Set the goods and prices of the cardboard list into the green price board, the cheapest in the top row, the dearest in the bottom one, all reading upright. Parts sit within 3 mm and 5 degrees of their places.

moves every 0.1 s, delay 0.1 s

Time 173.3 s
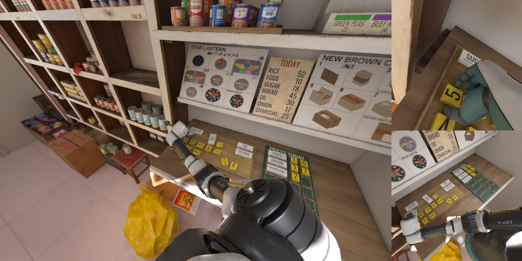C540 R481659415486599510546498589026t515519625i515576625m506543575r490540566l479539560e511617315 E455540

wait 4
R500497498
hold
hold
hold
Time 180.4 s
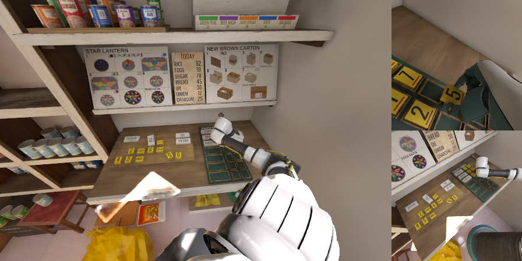C540 R561650398501598518599498510017t515526624i515570625m506545563r490543556l478542550e573600315 E455540

R498498499
hold
R499499505
R499500516499500500500
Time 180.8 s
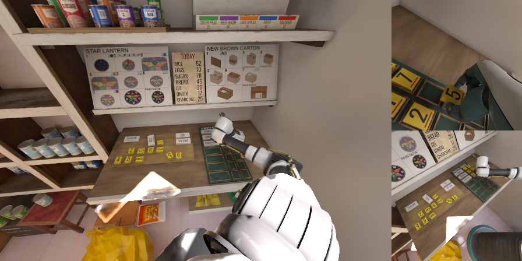C540 R561649398500598518600498509017t515526624i515570625m506545563r490543556l478542550e574599315 E455540

R497503523
R496505525
R496508519500499499500
R497509510
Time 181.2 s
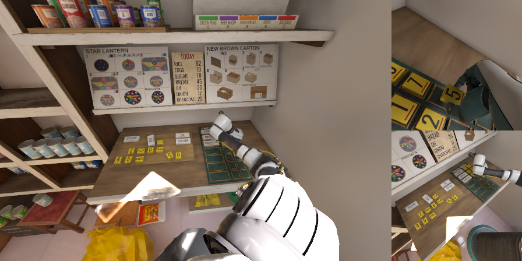C540 R561651405500599517600498509017t515526624i515570625m506545563r490543556l478542550e563605318 E455540

R499510501t500510498i502488497
R500509498
R501508498
R499506499
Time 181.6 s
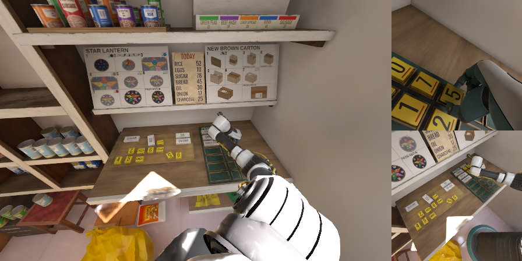C540 R560655408501599516599498510017t515525624i516569625m506545563r490543556l478542550e557608318 E455540

R499504499
hold
hold
Rt500508498i500492498
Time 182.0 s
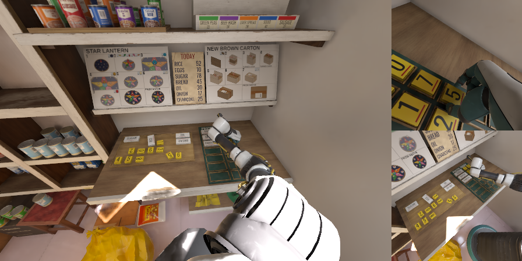C540 R560657408501599517599498510017t515525624i516569625m506545563r490543556l478542550e556609318 E455540

Rt500503500i500497500
Rt500499500i500501500
Rt500497500i501503500
Rt500497500i501503500
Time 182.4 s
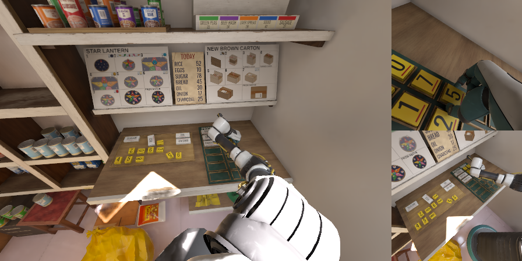C540 R560657408501599517599498510018t515524625i516570625m506545563r490543556l478542550e556609318 E455540

Ri500502500
R499498499
R499495499t500497500
R499490499
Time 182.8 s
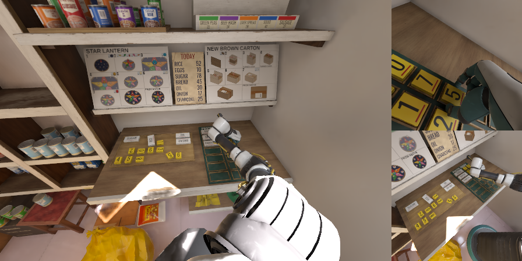C540 R560657408501599517599498510021t515523624i516573625m506545563r490543556l478542550e556609318 E455540

R499484499t500497500i500499500
R500481496t500498500m500500501
R502483483i499500500m500499505r500498504l500498504
R501487469500499500500m500500506r500499504l500499503
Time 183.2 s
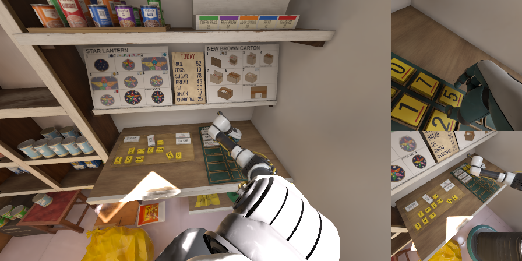C540 R560653408501599517599498510024t515520624i516572625m506545563r490543556l478542550e558607319 E455540

R484491468499493500500m500500506r500498507l501498505
R464491478498486500500i500501500m500500505
R447493489498481500500m500499505r500500503l500500502
R440494495497479499500r500500502l500500502
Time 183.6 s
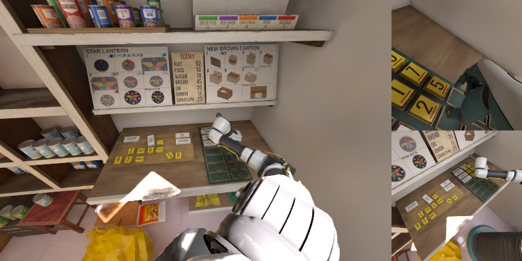C540 R555649399499599516598497518024t515520624i515573625m506545570r490540563l479539556e569604314 E455540

R438495498497478499500r500500502l501499502
R438495498498478499500l501499503
R440496497498478499500r500500501
R440496496498478499500r500500501
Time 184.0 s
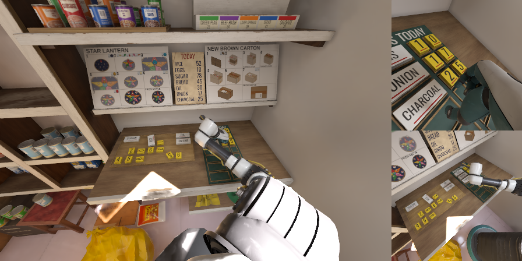C540 R533648397497599512589497545024t515520624i515574625m506544574r490540565l479539558e554616312 E455540

R440496496498478499500
R439497497499478499500
R439498497499478499500
R439499496499478499500
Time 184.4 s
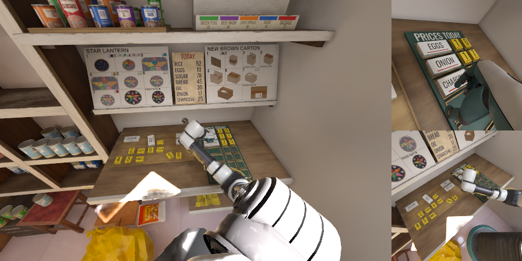C540 R510647396495600508573498569024t515520624i515574625m506544574r490540566l479539560e535623309 E455540

R440499496499478498500
R440500496499478498500
R440500496499478498500
R440501496499478498500
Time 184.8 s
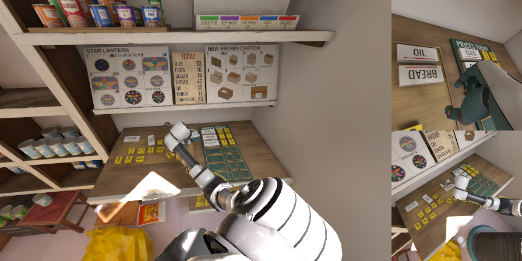C540 R487647395496600505550498587024t515520624i515574625m506544574r490540566l479539560e517625306 E455540

R439501496499478498500
R440502496499478499500
R440502496500479499500
R442502496500479498500
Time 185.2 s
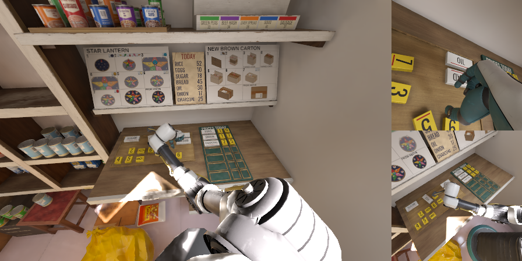C540 R464648394498600502522498597024t515520624i515574625m506544574r490540566l479539560e502622303 E455540

R449502496501482498500
R459501496500485499500
R476500497500491500500
R490498498
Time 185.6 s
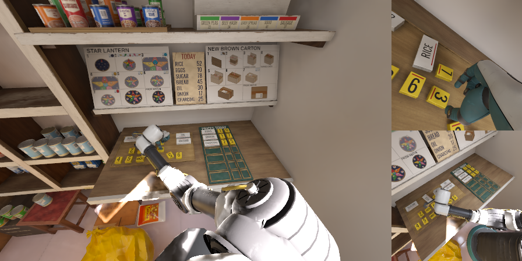C540 R444650393500600502498498600024t515520624i515574625m506544574r490540566l479539560e490617303 E455540

hold
hold
hold
hold
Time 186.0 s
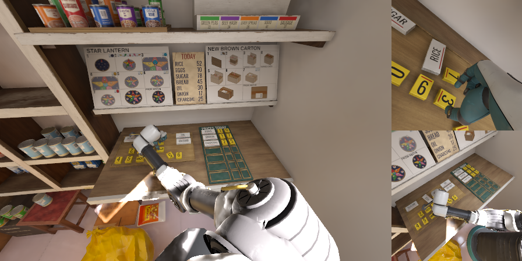C540 R442650393500600502494498600024t515520624i515574625m506544574r490540566l479539560e489617303 E455540

R500505498501500500500
R501511498
R501514498
R501511499
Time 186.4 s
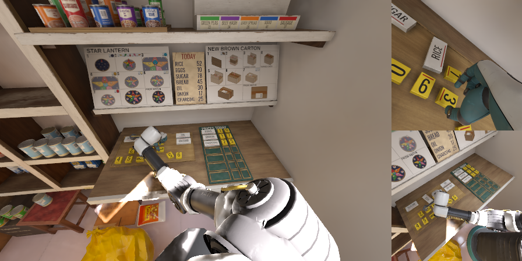C540 R442653393500600502495498600024t515520624i515574625m506544574r490540566l479539560e489617302 E455540

R500509499
R500509498
R500506498
R500505498
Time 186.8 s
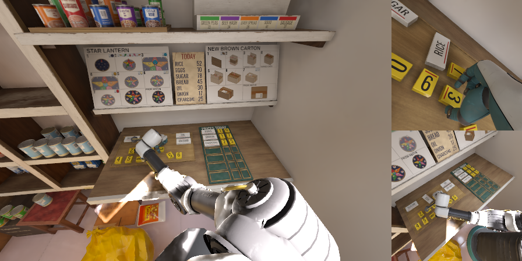C540 R442657393500600502495498600024t515520624i515574625m506544574r490540566l479539560e490618302 E455540

R500502499
hold
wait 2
Rt500505500i500496500
hold
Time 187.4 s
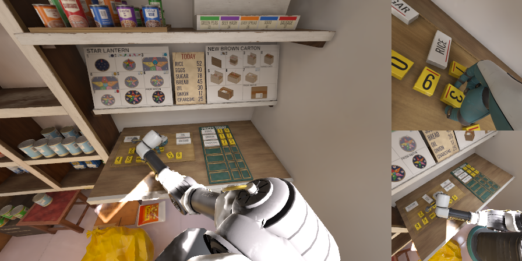C540 R442659393500600502495498600024t515520624i515574625m506544574r490540566l479539560e490618302 E455540

Rt500505500i500496500
Rt501500500i500499500
Rt500504499i500495499r500500499l500501499
Rt501508498i501491498m500500497r500500497l500500498
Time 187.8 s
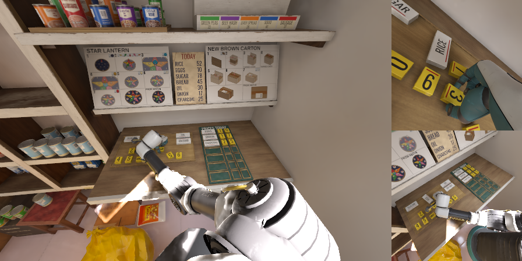C540 R442659393500600502495498600019t515523624i515571625m506544574r490540566l479539560e490618302 E455540

Rt500511498i501489498l501500497
Rm500500497r500500497l501500497
R500496499t500511498i501489498m500500497r500500497
R500492498t501511498m500500497r500500497l500500498
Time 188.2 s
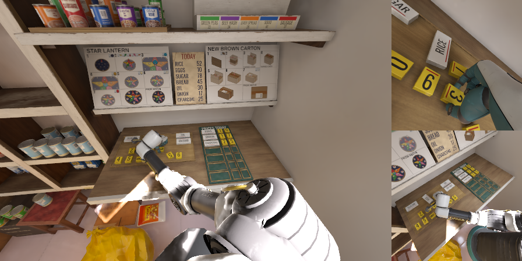C540 R442659393500600502495498600017t515525624i515569625m506544571r490540563l479539557e490618302 E455540

R500486499m500500497r500500497l500500498
R500482498m500500497r500500497l500501498
R507481499500496500500
R519481499500491500500m500500497r500501498l500501498
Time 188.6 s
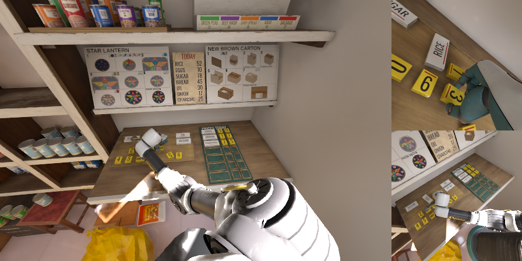C540 R442655393500600502495498600017t515525624i515569625m507544567r490540559l479539554e490618302 E455540

R534485499500486500500
R545490499500482500500
R550495499500479500500m500501498r499501498l500501499
R551497499500478500500
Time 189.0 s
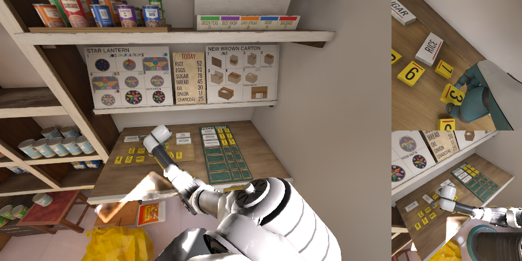C540 R453650393499600502479497598017t515525624i515569625m507544564r490541558l479540552e501623303 E455540

R549498498500478500500
R549498498500479500500
R549498498500479500500
R550498498500479500500
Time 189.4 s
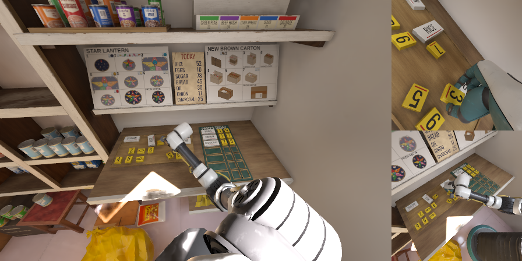C540 R471649393499600503452497588017t515525624i515569625m507545562r490542556l478541551e527625307 E455540

R549498498499478500500
R550499498499478500500
R550498499499478501500
R550499499499479501500
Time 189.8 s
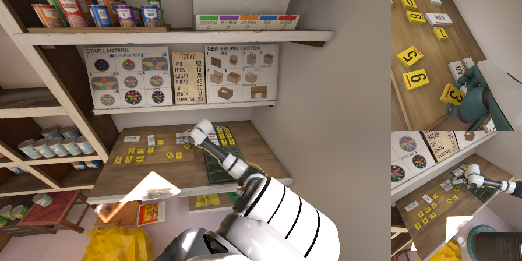C540 R490649392499600502429498570017t515525624i515569625m507545562r490542556l478541551e557614312 E455540

R548498499499479501500
R546499499500480500500
R544498500500482500500
R543498500500482500500
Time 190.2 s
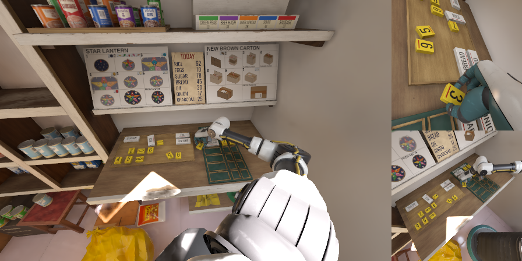C540 R508650392498600501412498548017t515525624i515569625m507545562r490542556l478541551e579587318 E455540

R542497500499482500500
R543497499499481500500
R545497498499480501500
R548497497500479501500
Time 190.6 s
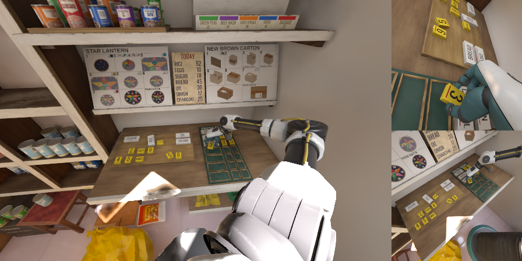C540 R525650393498600501403498526017t515525624i515569625m507545562r490542556l478541551e582567323 E455540

R549497497500478501500
R543497497500480500500
R536498496499483500500
R522499496499489499500
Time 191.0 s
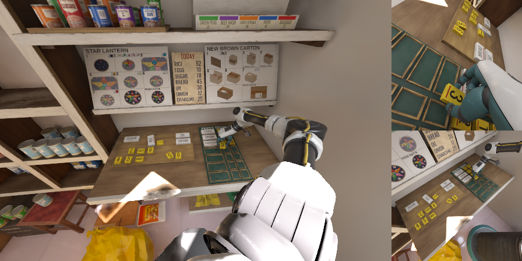C540 R543649393497600501400497499017t515525624i515569625m507545562r490542556l478541551e581570323 E455540

R509499496
hold
hold
hold
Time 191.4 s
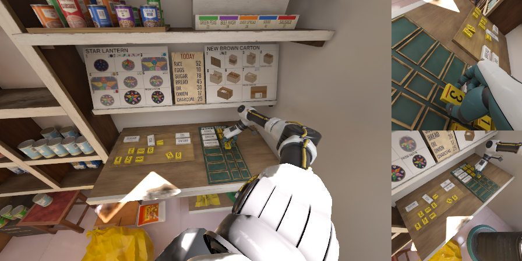C540 R549649392497600500401497490017t515525624i515569625m507545562r490542556l478541551e580574323 E455540

hold
hold
R499498497
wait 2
R499498498
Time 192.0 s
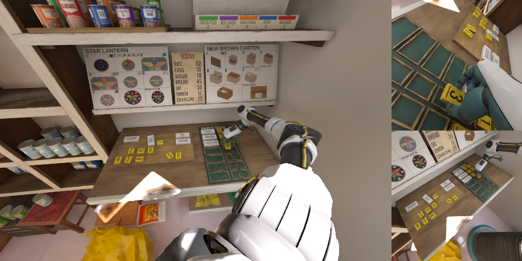C540 R549649392498600499401498490017t515525624i515569625m507545562r490542556l478541551e580574323 E455540

hold
hold
R499502498
R498507498501500500500t500510497r500501500
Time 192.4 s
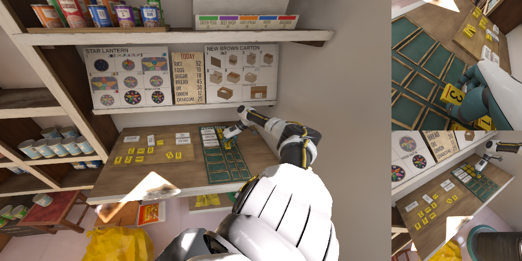C540 R549650392498600500401498490017t515525624i515569625m507545562r490542556l478541551e580574323 E455540

R498510497
R498510498
R499509498
R499509498
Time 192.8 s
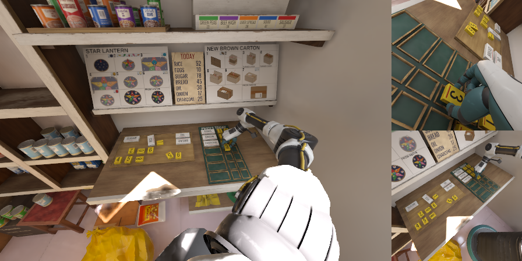C540 R549654392497600500401497490017t514525624i515569625m507545562r490543556l478541551e579578323 E455540

R499507498
R499505498
R499501498
hold
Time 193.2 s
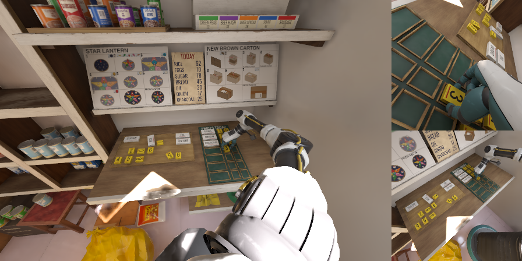C540 R549657392497600500401497490017t514525624i515569625m507545562r490543556l478541551e577582323 E455540

hold
Rt500505499i501495499
Rt501500500i501500500
Rt500498500i500502500
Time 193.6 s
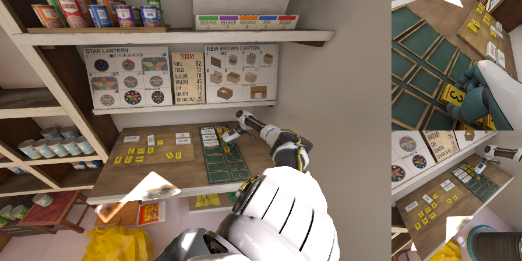C540 R549657392498600500401498490018t514524624i515569625m507545562r490543556l478541551e577582323 E455540

Rt500497500i500503500
R499499498
Rt500498500
R499496498
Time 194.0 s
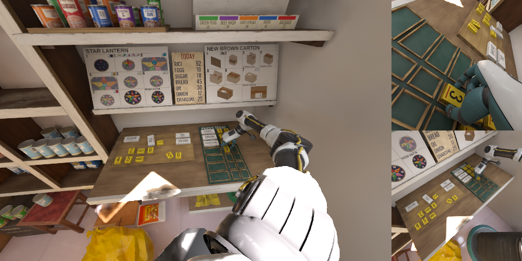C540 R549657392498600500401498490022t514522624i515572625m507545562r490543556l478541551e577582323 E455540

R500492498
R500486498t500499500
R499482498i500501500m500499504r500498502l500499502
R491481498500502499500t501500501m500498507r500499504l501498505
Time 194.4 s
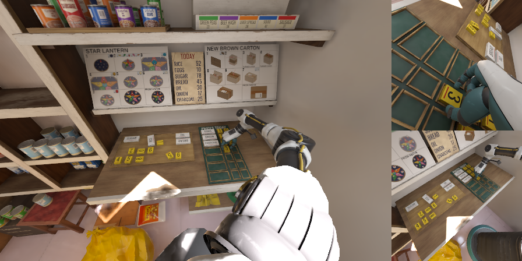C540 R549655392498600500401498490023t514521624i515572625m507545562r490542556l478541551e578580323 E455540

R478483498499507499500m500498507r500499503l500499504
R462486497499512500500m500500506r500499506
R449490497498517500500m500501505l500500502
R443494497498519500500r500500504
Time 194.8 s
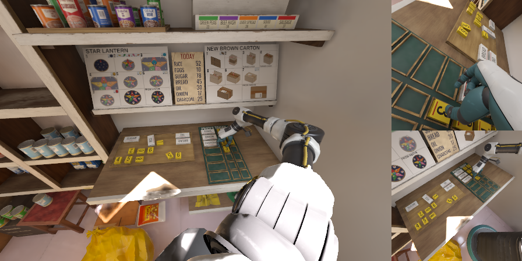C540 R539649392498600499400498500023t515521624i515573625m507543571r490540562l478540556e581572323 E455540

R441495497498519500500t500499500r500500502l501500502
R441495497498519501500r500500502
R440495498498520501500l500500502
R440496498499520501500
